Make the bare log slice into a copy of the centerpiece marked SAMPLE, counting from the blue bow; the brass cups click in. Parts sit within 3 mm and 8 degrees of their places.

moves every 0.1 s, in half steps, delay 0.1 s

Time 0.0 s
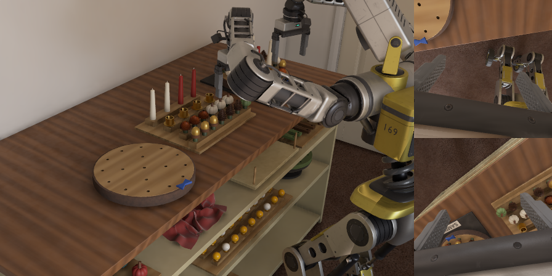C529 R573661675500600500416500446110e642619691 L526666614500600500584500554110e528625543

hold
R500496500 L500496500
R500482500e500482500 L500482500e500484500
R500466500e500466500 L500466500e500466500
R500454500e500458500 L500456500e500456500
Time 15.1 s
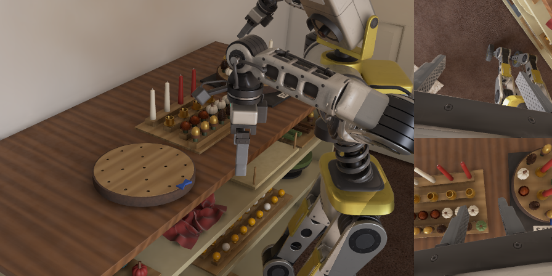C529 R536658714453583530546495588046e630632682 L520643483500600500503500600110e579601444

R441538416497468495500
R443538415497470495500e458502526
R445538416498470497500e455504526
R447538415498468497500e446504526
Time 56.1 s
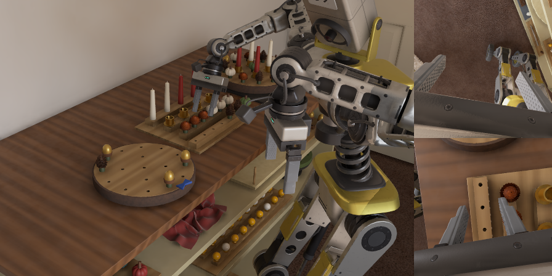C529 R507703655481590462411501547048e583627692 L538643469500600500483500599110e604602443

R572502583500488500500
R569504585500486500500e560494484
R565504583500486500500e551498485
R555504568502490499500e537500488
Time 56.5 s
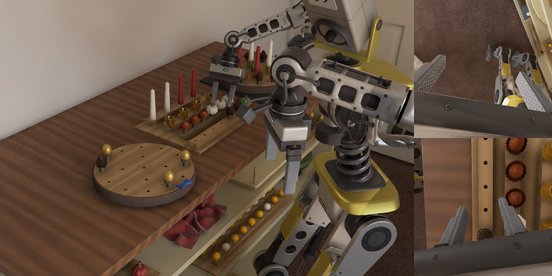C529 R521703671483590461408500539048e594625690 L538643469500600500483500599110e604602443

R540502551502494499500
R522502527
R507502508499498498500
hold
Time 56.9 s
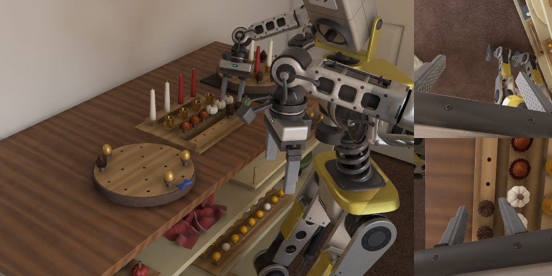C529 R528703680485590460406500535048e600625688 L538643469500600500483500599110e604602443

hold
R500516500
R501536502503500501500
R499546503
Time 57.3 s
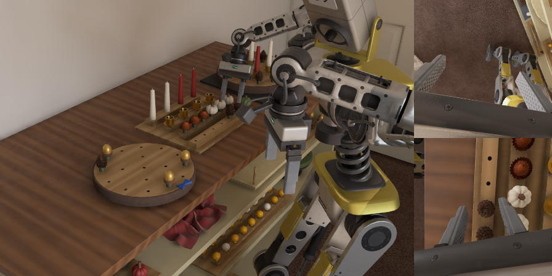C529 R528707681485591460406500535048e599626689 L538643469500600500483500599110e604602443

R498548501
R498544501
R501536502
R500522500
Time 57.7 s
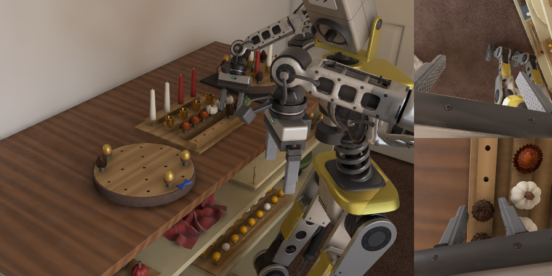C529 R528717681485591460406500535048e595628690 L538643469500600500483500599110e604602443

R500510500
R500504500
hold
hold
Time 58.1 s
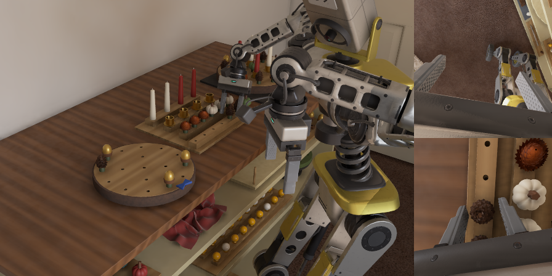C529 R528718681485591461406500535048e594628690 L538643469500600500483500599110e604602443

R500500500500500500460
R500500500500500500460
R500500500500500500466
hold
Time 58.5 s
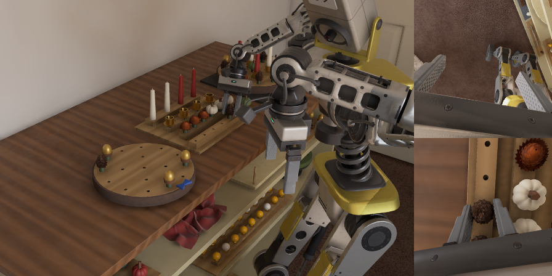C529 R528718681485591461406500535031e594628690 L538643469500600500483500599110e604602443

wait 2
R500470500
R496440498e525488491
R484424484e518486492
R467422466e507488496
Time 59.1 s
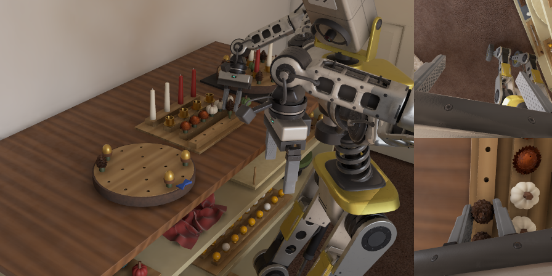C529 R527712681485591461406500535031e597627689 L538643469500600500483500599110e604602443

R447442447e481500506
R432468433
R425486425
R425494425
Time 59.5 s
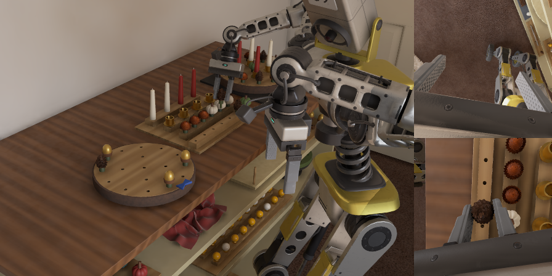C529 R515699668486591461406500535031e589626691 L538643469500600500483500599110e604602443

R425498425
R425500425
R425500425
R425500425
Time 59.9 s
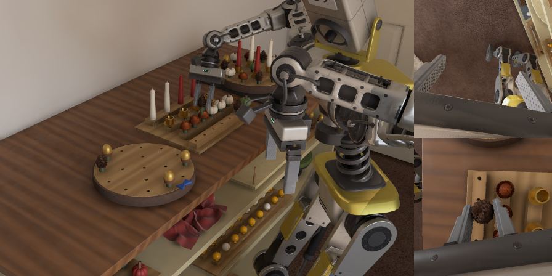C529 R501699653486591461406500535031e575630693 L538643469500600500483500599110e604602443

R425504425
R426510427
R428514426
R430516429
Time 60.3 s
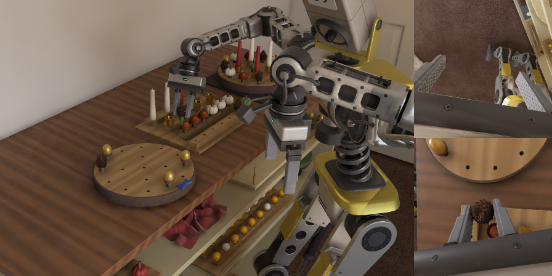C529 R484700636486591461406501535031e555637690 L538643469500600500483500599110e604602443

R441514441501500502500
R457510457e449508476
R476506479e471500485
hold
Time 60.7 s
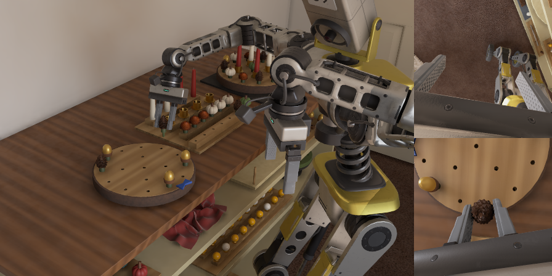C529 R472703623486591461406500535031e539642684 L538643469500600500483500599110e604602443

hold
hold
R502500499
hold
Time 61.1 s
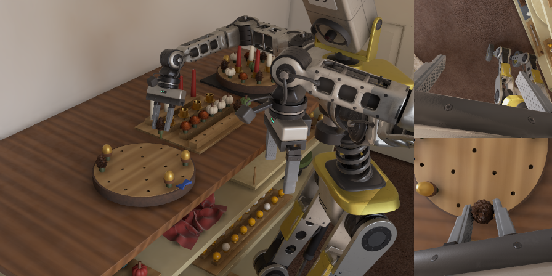C529 R471703622485591461406500535031e538642683 L538643469500600500483500599110e604602443

R500508500
R498526501
R498538501
R501538502
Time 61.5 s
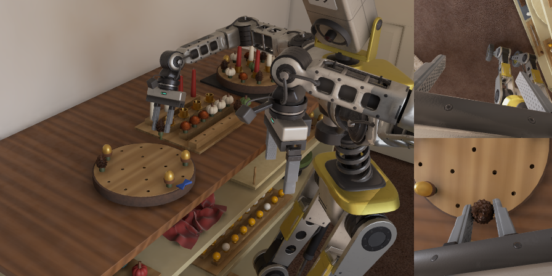C529 R471706622485591461406500535031e538643683 L538643469500600500483500599110e604602443

R501530502500498500500
R500524500
R499520498
R500520500
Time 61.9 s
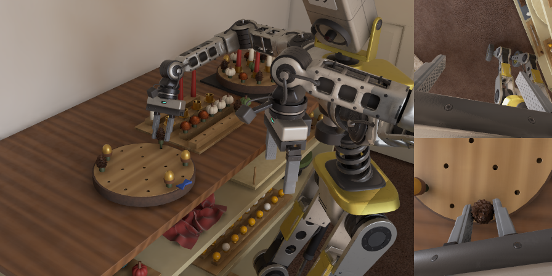C529 R471713622486591461406500534031e537645682 L538643469500600500483500599110e604602443

R501518502
R500516500
R500510500
R500504500
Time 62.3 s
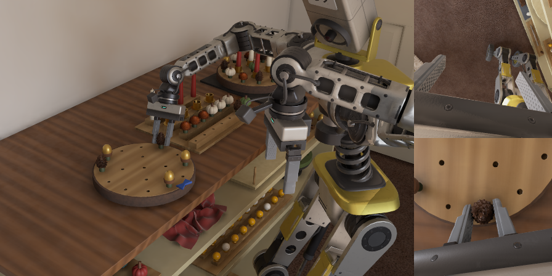C529 R471717622486591461406500534031e536647681 L538643469500600500483500599110e604602443

hold
hold
R500502500500500500511
hold
hold
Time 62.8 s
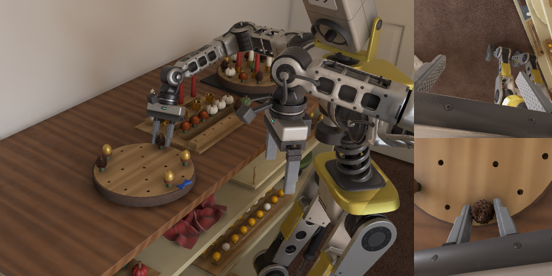C529 R471717622486591461406500534042e536647681 L538643469500600500483500599110e604602443

R500500500
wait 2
R500470500
R502440503
R518426520
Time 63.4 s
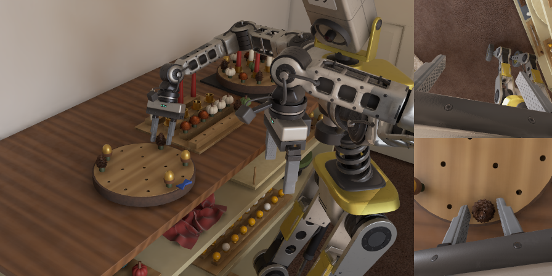C529 R471713622486591461406500534042e537646682 L538643469500600500483500599110e604602443

R539432540500500500506
R557460560
R568488572
R573500576
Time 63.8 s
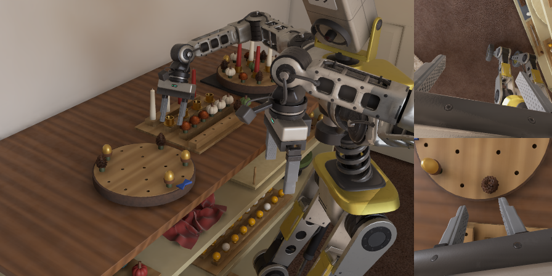C529 R480702632485591461406499534048e548640688 L538643469500600500483500599110e604602443

R576502577
R576504577
R574504578e588468505
R573504576499500498500e582474499
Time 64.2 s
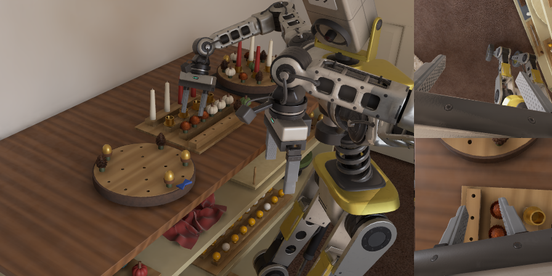C529 R499702652485591461406499534048e573630693 L538643469500600500483500599110e604602443

R573502576e579476494
R574502578e575478490
R574504578
R574504578
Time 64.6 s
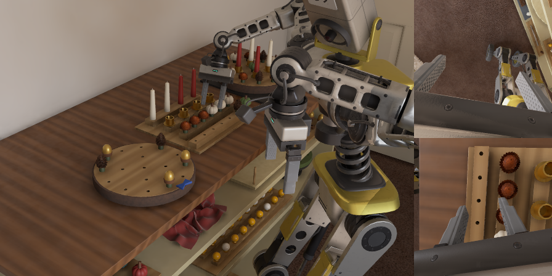C529 R513702667485591460406500534048e586627692 L538643469500600500483500599110e604602443

R574504578
R573502576
R568502572
R554502554e534506487
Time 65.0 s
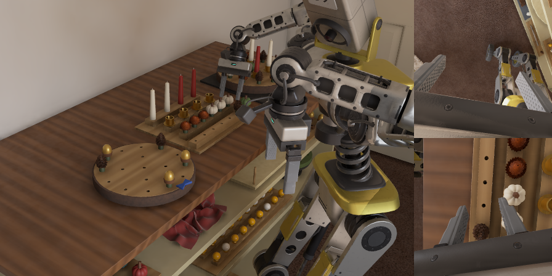C529 R529703684485591460406500534048e598623688 L538643469500600500483500599110e604602443

R537502537e523508492
R518502520e505498497
Re502498499
hold
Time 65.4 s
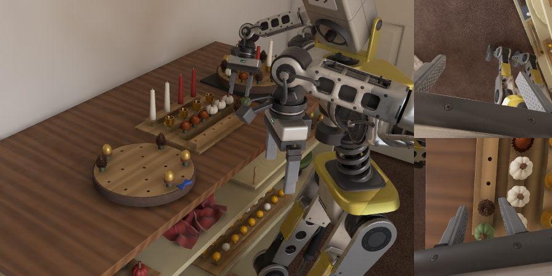C529 R535703691486591460406500534048e603624687 L538643469500600500483500599110e604602443

R500500500
R500502500
R500518500500502500500
R500534500
R498544501
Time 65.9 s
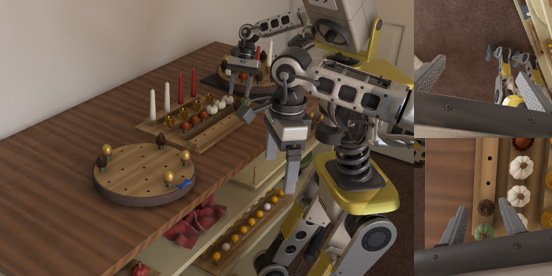C529 R535705691486591460406500535048e603624687 L538643469500600500483500599110e604602443

R498548501
R500544500
R500536500
R500522500
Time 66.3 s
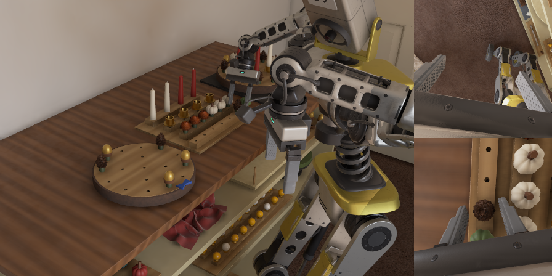C529 R535716691485591460406500535048e599628689 L538643469500600500483500599110e604602443

R500510500
R500504500
hold
hold
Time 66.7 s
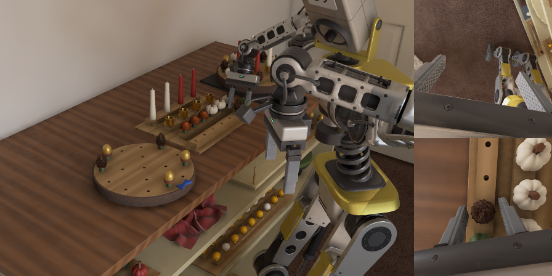C529 R535718691485591460406500535048e598628689 L538643469500600500483500599110e604602443

R500500500500500500460
R500500500500500500460
R500500500500500500460
R500500500500500500490
R500500500500500500490
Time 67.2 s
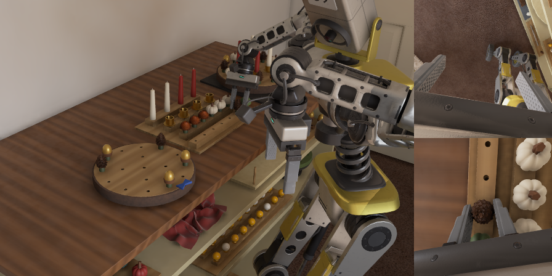C529 R535718691485591460406500535031e598628689 L538643469500600500483500599110e604602443

R500500500500500500490
R500500500500500500490
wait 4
R500468500
R500436500
R494412494
R480406486e521478488
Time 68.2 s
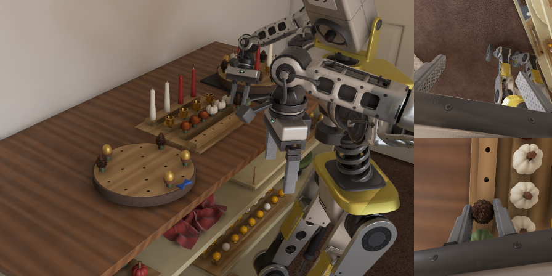C529 R535711691485591461406500535031e600625688 L538643470500600500483500599110e604602443

R456430467
R429460448
R415482436
R413492432
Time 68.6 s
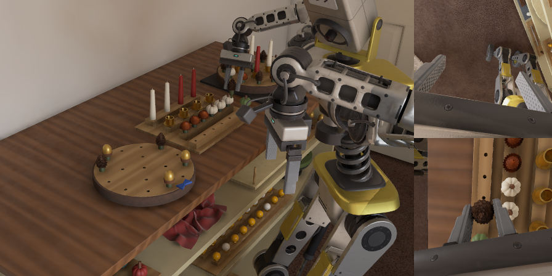C529 R526696684485591461406500535031e599622688 L538643469500600500483500599110e604602443

R414496429
R417498427
R420498424
R425496421
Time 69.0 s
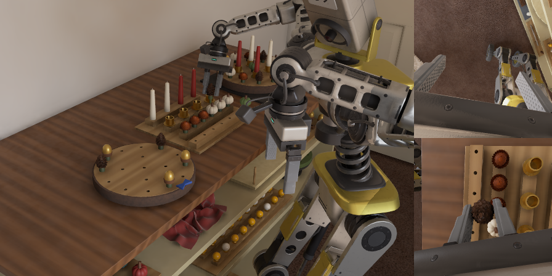C529 R505695667486591460406501535031e580626692 L538643469500600500483500599110e604602443

R428496417
R429496416
R435496413
R440496410
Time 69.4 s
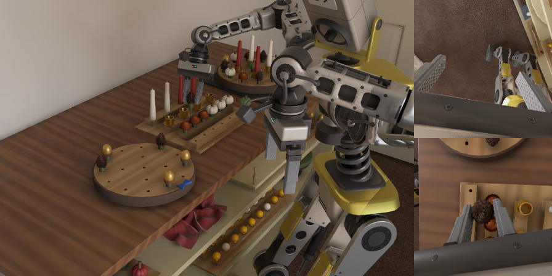C529 R491694650486591460406501535031e567631693 L538643469500600500483500599110e604602443

R444496405
R447496403
R454498402e418528469
R457500400e418524461
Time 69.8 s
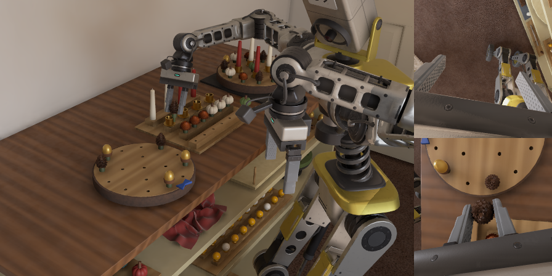C529 R479693629486591460406501535031e548640688 L538643469500600500483500599110e604602443

R461504398e419522454
R467508397
R471514397
R477520395
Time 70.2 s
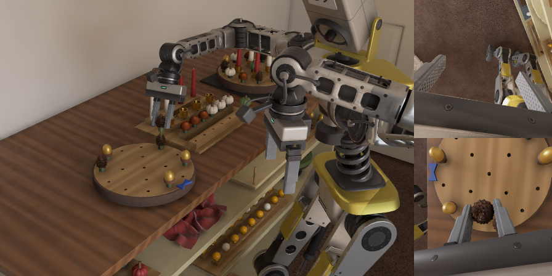C529 R471694606486591461406501535031e531645678 L538643469500600500483500599110e604602443

R483522393
R487520392
R488520394
R490520398e453514425
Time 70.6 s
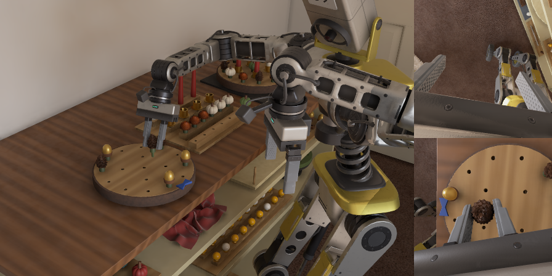C529 R467699583486591461406501535031e517650663 L538643469500600500483500599110e604602443

R493516414e463506436
R495512438
R498506469
R500502491
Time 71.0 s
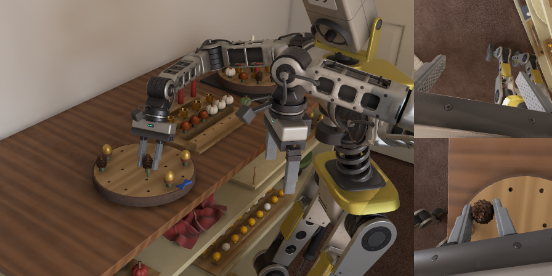C529 R465703564486591461406500535031e509652649 L538643469500600500483500599110e604602443

R500500500
hold
R500502500
R500518500500498500500
R500534500
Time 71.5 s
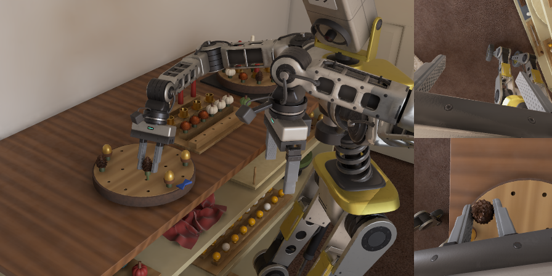C529 R465703563486591460406500535031e508653647 L538643469500600500483500599110e604602443

R500538500
R500536500
R500528500
R501522502
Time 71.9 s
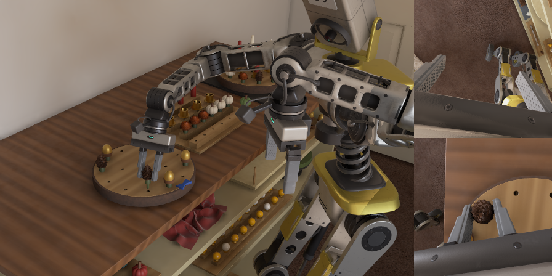C529 R465711563486591460406500534031e509656647 L538643469500600500483500599110e604602443

R500520500
R500520500
R500518500
R500514500
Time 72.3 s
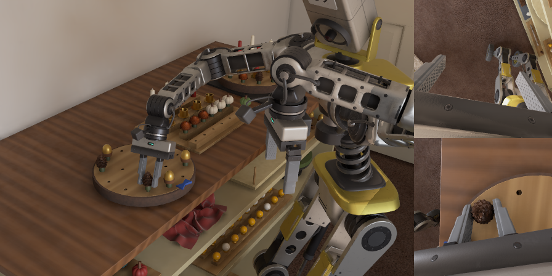C529 R466716563486591460406500534031e510658646 L538643469500600500483500599110e604602443

hold
hold
R500504500500500500511
hold
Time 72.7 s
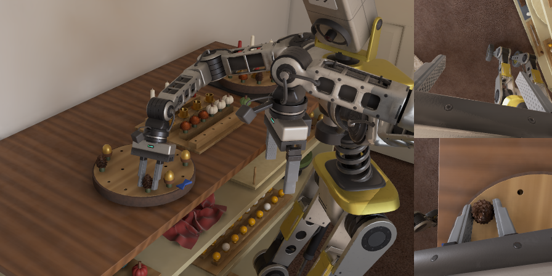C529 R466717563486591460406500534031e510659646 L538643469500600500483500599110e604602443

hold
R500498500
hold
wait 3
R500468500
